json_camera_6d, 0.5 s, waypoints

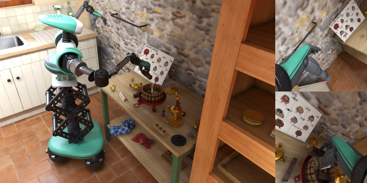R 68 -153 1899, 18 78 59, 88 -39 26, 12, tips 16 27 124, 15 63 125, 6 45 63, -10 42 56, -22 42 51. L -369 -644 2266, 0 84 54, -95 17 -26, 96, tips 15 12 123, 21 -106 124, 4 -106 125, -13 -107 122, -28 -104 102. Base. Camera 1889, -1 -84 -55
{"right": {"position": [0.068, -0.153, 1.899], "rotation": [-0.436, -0.479, 0.762, 0.882, -0.394, 0.258], "gripper": 0.012, "thumb": [0.016, 0.027, 0.124], "index": [0.015, 0.063, 0.125], "middle": [0.006, 0.045, 0.063], "ring": [-0.010, 0.042, 0.056], "little": [-0.022, 0.042, 0.051]}, "left": {"position": [-0.369, -0.644, 2.266], "rotation": [0.308, 0.517, -0.799, -0.952, 0.171, -0.256], "gripper": 0.096, "thumb": [0.015, 0.012, 0.123], "index": [0.021, -0.106, 0.124], "middle": [0.004, -0.106, 0.125], "ring": [-0.013, -0.107, 0.122], "little": [-0.028, -0.104, 0.102]}, "base": [0.000, 0.000, 0.000]}

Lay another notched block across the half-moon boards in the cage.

{"right": {"position": [0.139, -0.099, 1.862], "rotation": [-0.445, -0.479, 0.756, 0.880, -0.389, 0.272], "gripper": 0.000, "thumb": [0.017, 0.045, 0.118], "index": [0.018, 0.045, 0.119], "middle": [0.006, 0.045, 0.063], "ring": [-0.011, 0.043, 0.056], "little": [-0.021, 0.041, 0.052]}, "left": {"position": [-0.369, -0.644, 2.266], "rotation": [0.308, 0.517, -0.799, -0.952, 0.170, -0.256], "gripper": 0.096, "thumb": [0.015, 0.012, 0.123], "index": [0.021, -0.106, 0.124], "middle": [0.004, -0.106, 0.125], "ring": [-0.013, -0.107, 0.122], "little": [-0.028, -0.104, 0.102]}, "base": [0.000, 0.000, 0.000]}
